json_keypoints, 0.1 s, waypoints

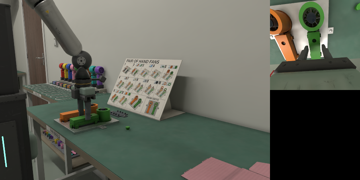R -61 -307 49, 0 1 -100, -100 1 0, 47. Base. Camera -834 81 304, 75 -64 -18, -65 -76 -1
{"arm": {"points": [-60.7, -308.0, 169.5, -27.6, -307.5, 49.4, -94.4, -307.2, 49.6]}, "base": [0.0, 0.0, 0.000]}

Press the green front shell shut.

{"arm": {"points": [-60.5, -307.3, 180.6, -27.0, -307.1, 60.7, -93.8, -306.0, 60.6]}, "base": [-0.5, 0.0, 0.000]}
